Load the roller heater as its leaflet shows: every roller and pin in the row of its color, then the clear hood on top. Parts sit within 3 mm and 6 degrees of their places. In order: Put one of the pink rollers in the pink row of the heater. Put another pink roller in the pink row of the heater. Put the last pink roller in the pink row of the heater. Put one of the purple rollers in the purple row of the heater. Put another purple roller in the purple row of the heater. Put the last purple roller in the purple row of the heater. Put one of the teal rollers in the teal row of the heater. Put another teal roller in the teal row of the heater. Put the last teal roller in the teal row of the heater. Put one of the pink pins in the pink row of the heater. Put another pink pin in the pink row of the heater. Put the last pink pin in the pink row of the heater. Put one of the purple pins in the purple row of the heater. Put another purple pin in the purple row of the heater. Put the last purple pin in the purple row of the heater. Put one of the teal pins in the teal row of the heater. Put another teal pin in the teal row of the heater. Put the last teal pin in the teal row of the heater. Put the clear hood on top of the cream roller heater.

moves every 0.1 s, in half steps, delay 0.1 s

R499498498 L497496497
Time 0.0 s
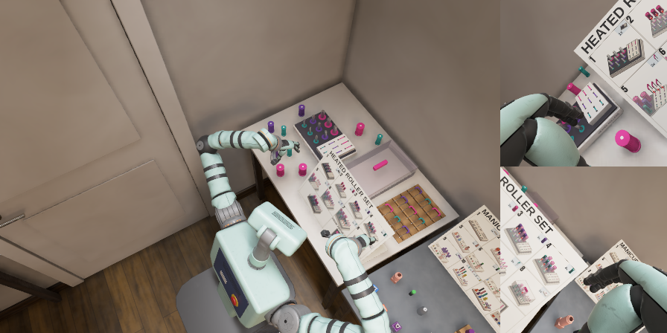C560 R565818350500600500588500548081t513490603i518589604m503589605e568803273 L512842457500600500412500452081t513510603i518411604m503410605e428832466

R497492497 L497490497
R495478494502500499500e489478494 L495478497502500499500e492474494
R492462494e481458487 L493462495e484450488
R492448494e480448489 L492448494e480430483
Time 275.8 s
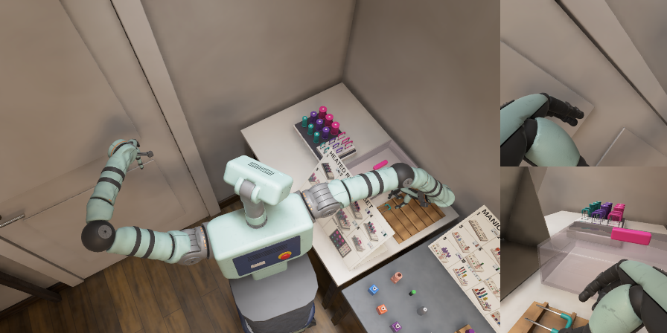C560 R624891422439573471456499590023t513514605i512564605m505536563e610814412 L372800438500600500532500405081t513510603i518411604m503410605e373751342

hold
hold
R473510487502502499500
R450524477502506499500
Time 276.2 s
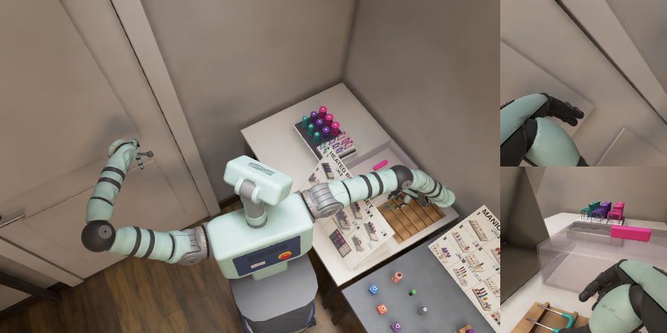C560 R624892422438573471456499590023t513514605i512564605m505536563e610813413 L372800438500600500532500405081t513510603i518411604m503410605e373751342

R467524485500504500500
R493522497
R506514501
R508506502
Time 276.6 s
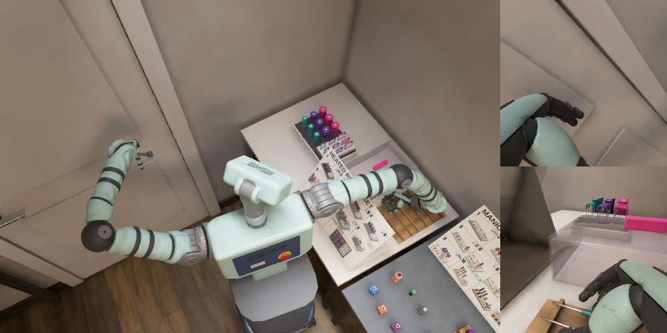C560 R618898419438573472458499591023t513514605i512564605m505536563e610815413 L372800438500600500532500405081t513510603i518411604m503410605e373751342

hold
hold
hold
Rt500503500i500498500
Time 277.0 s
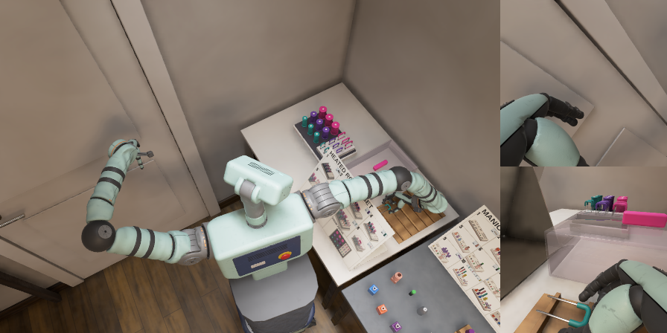C560 R619898420438573472458499591023t513514605i512564605m505536563e610816412 L372800438500600500532500405081t513510603i518411604m503410605e373751342

Rt500506500i500495500
hold
Rt500505500i500496500
Rt500505500i500496500
Rt500505500i500496500
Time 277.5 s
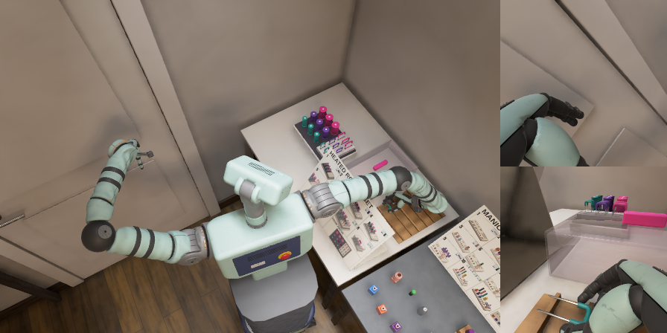C560 R619898420438573472458499591015t513520605i513560605m505536562e610816412 L372800438500600500532500405081t513510603i518411604m503410605e373751342

Rt500501500i500499500
Rt500504499i501496499m500500499
Rm500500498
Rt500505499i501495499m500500497
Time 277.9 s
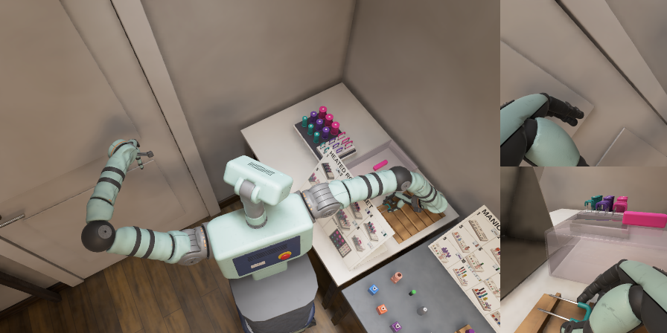C560 R619898420438573472458499591013t513522605i513559605m505536562e610816412 L372800438500600500532500405081t513510603i518411604m503410605e373751342

Rm500500497
hold
Rm500500498
R499494498
R499484498
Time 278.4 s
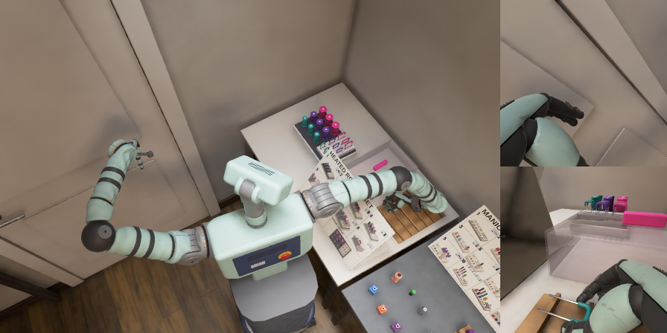C560 R619898420438573472458499591013t513522605i513558605m505536558e610816412 L372800438500600500532500405081t513510603i518411604m503410605e373751342

R500472500
R499456498
R499440498
R497432499502496499500
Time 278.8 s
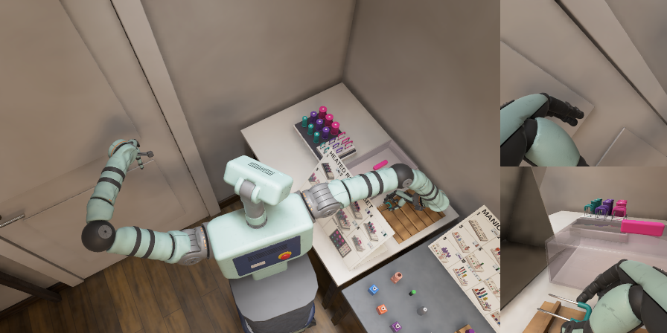C560 R620891420438573472458499591013t513522605i513558605m505536558e610807413 L372800438500600500532500405081t513510603i518411604m503410605e373751342

R497432499502494496500
R499432498503492493500
R497426499503490493500
R498404504504482488500
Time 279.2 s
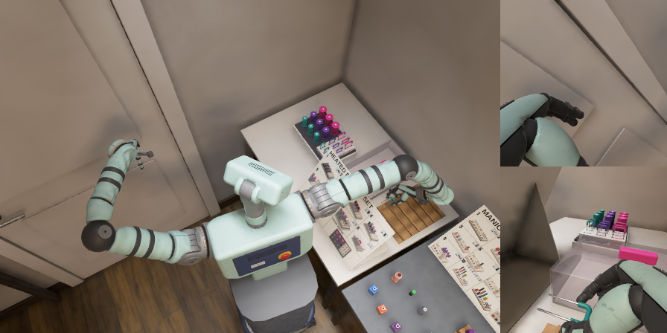C560 R620877420443576471454499589013t513522605i513558605m505536558e609790412 L372800438500600500532500405081t513510603i518411604m503410605e373751342

R495382510507474481500
R493372523509468480500
R493378542510466482500t502505499
R493416575512466485500
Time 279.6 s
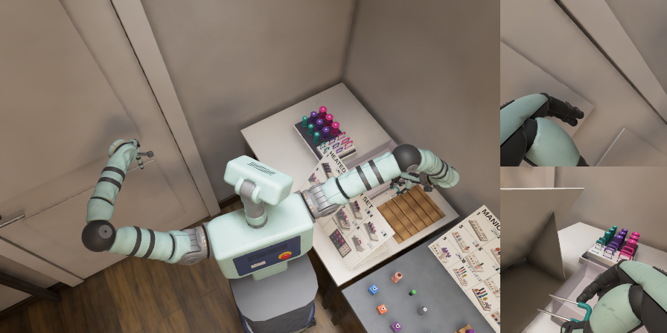C560 R619853424461585466437502578013t513522605i513558605m505536558e601767407 L372800438500600500532500405081t513510603i518411604m503410605e373751342

R492456607514464489500
R487476622516464492500
R478482623519464493500
R462488616523464495500
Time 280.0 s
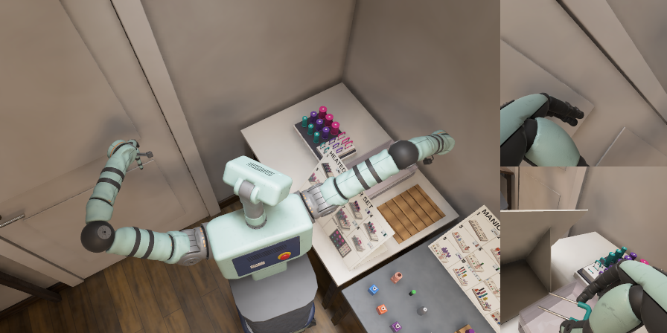C560 R617844447478592467418501557013t514522605i513558605m505536558e602769410 L372800438500600500532500405081t513510603i518411604m503410605e373751342

R445492608527466497500
R422494594532466501500
R404496577536464501500
R390498555540464503500t499505499
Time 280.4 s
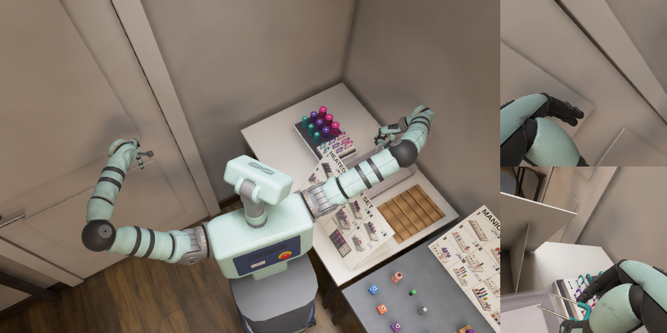C560 R604843471487597481406493533013t514522605i513558605m505536558e603775414 L372800438500600500532500405081t513510603i518411604m503410605e373751342

R381500537544464506500
R380502519545464507500
R380502509546466506500
R386504503548468508500
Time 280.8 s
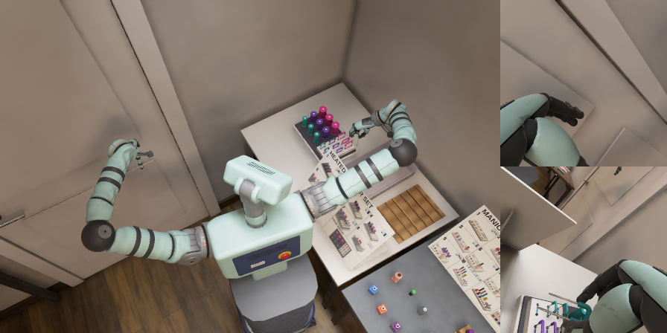C560 R579844479485599509401485502013t513522605i513559605m505536558e602772413 L372800438500600500532500405081t513510603i518411604m503410605e373751342

R400514499550470508500
R440550495550472508500
R481586493549474507500
R500604493551474506500
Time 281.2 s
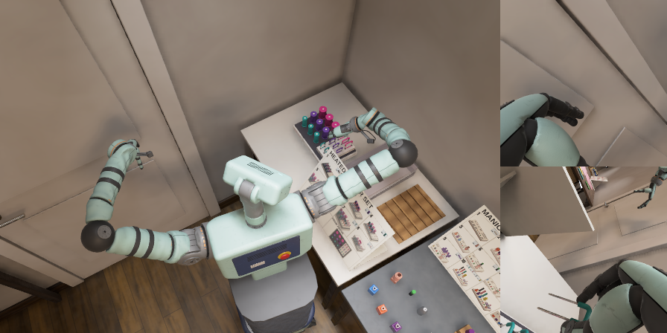C560 R562852481475589539405485474013t513522605i513559605m505536558e604776414 L371800438500600500532500405081t513510603i518411604m503410605e373751342

R505604492552476503500
R502588492546480502500
R502568492536484501500
R500538493521492499500
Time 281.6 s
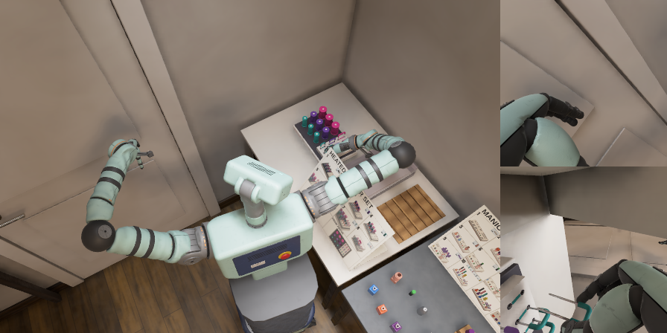C560 R562873481464569562411495454013t513522605i513559605m505536558e605788419 L372800438500600500532500405081t513510603i518411604m503410605e373751342

hold
R498498497502500499500
R499496498
hold
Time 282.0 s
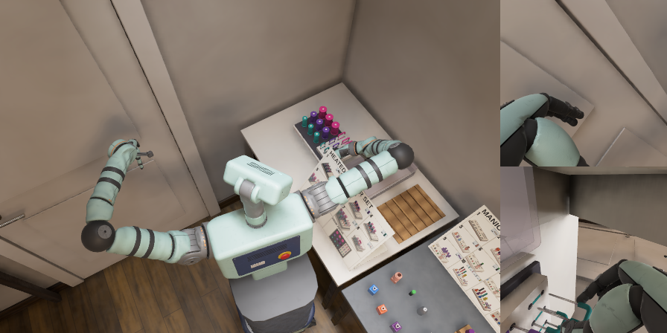C560 R562876480463566566412498452013t513522605i513559605m505536558e606789420 L372800438500600500532500405081t513510603i518411604m503410605e373751342

R502498499
R503502498
hold
R501500497
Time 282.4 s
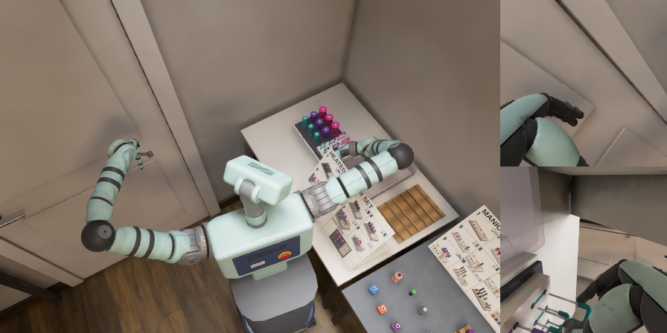C560 R562877480463566566412499452013t513522605i513559605m505536558e606789420 L372800438500600500532500405081t513510603i518411604m503410605e373751342

R501502497
R499502498
R499504498
R499504498
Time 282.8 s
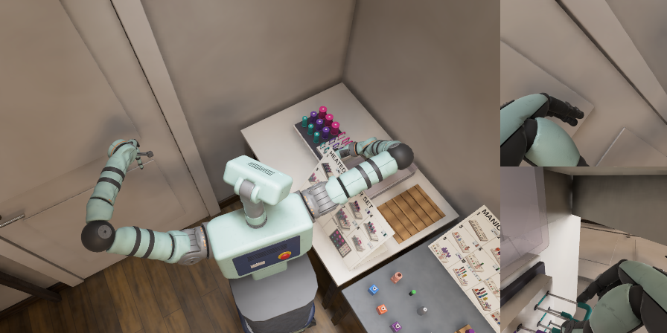C560 R562878480463566566412498452013t513522605i513559605m505536558e606790420 L372800438500600500532500405081t513510603i518411604m503410605e373751342

R501502497
hold
hold
hold
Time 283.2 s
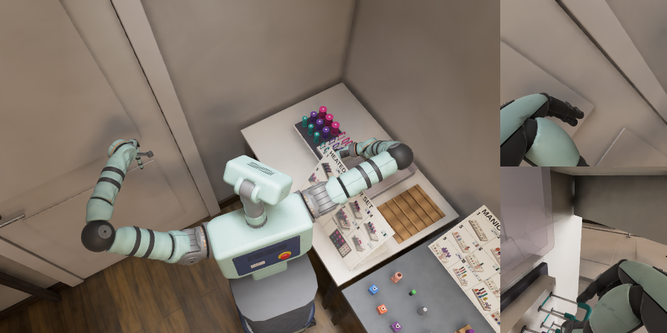C560 R562878480463566566412498452013t513522605i513559605m505536558e606791420 L372800438500600500532500405081t513510603i518411604m503410605e373751342

Rt502505499i500496499
hold
R501496497
hold
hold
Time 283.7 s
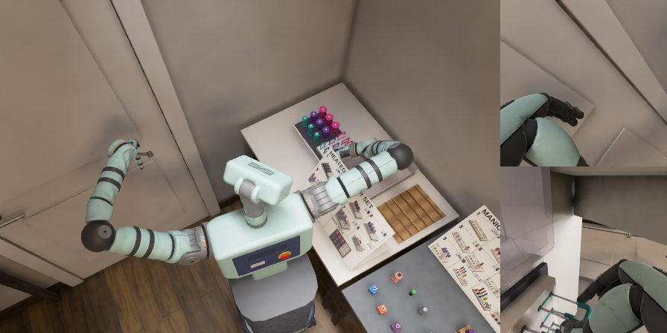C560 R563878480463566566412499452013t514522605i513559605m505536558e606791420 L372800438500600500532500405081t513510603i518411604m503410605e373751342

R498508497
R498518497t499505499
R499516498
R501510497t500503499
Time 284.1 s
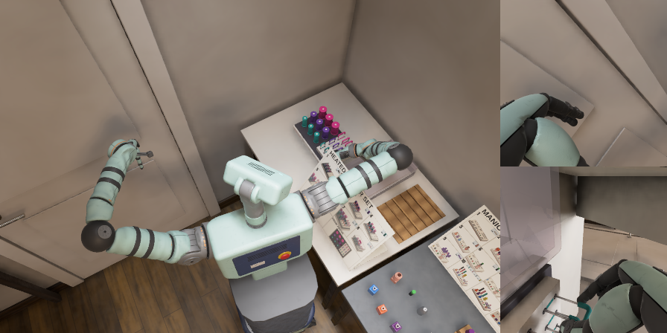C560 R562881480463566566412498452013t514522605i513559605m505536558e606793421 L372800438500600500532500405081t513510603i518411604m503410605e373751342

Rt501501500i500499500
R499498498t501499500i500501500
Rt501499500
Rt500498500i500502500
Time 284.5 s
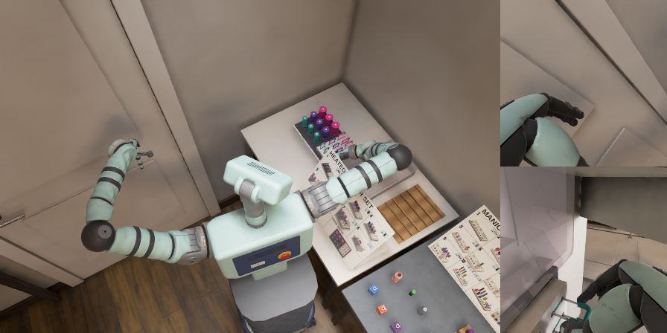C560 R562882480463566566412498452015t514521605i513560605m505536558e606794421 L372800438500600500532500405081t513510603i518411604m503410605e373751342

Rt500498500i500502500
Rt500498500i500502500
Rt499497500i500501500m500500502
Rm500500503
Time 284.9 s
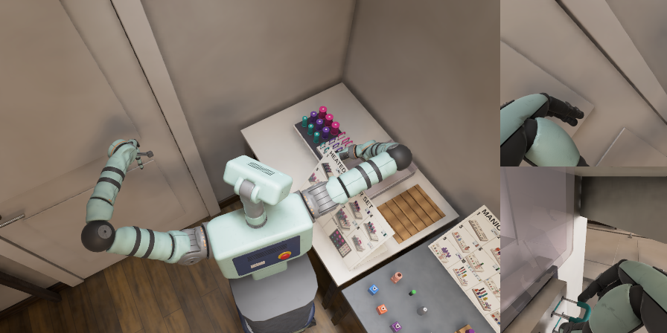C560 R562882480463566566412498452018t514519605i513562605m505536558e606794421 L372800438500600500532500405081t513510603i518411604m503410605e373751342

Rm500500504
hold
hold
R499458498492492491500t499500500
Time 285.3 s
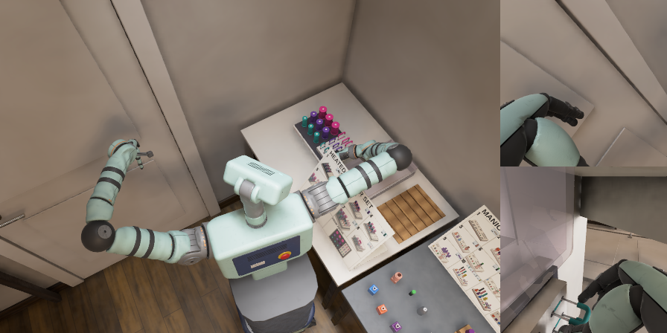C560 R562882480463566566412498452020t513517605i513562605m505536562e606794421 L372800438500600500532500405081t513510603i518411604m503410605e373751342

R498424501482482483500
R500428500474474478500
R504446500470470474500
R507470500480480480500
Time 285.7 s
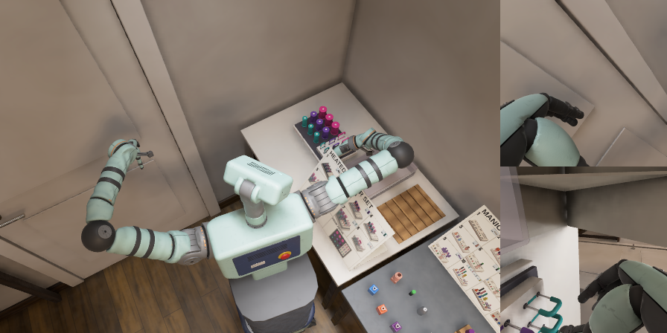C560 R563870480464579550420502440020t513517605i513562605m505536562e605786421 L372800438500600500532500405081t513510603i518411604m503410605e373751342

hold
hold
hold
hold
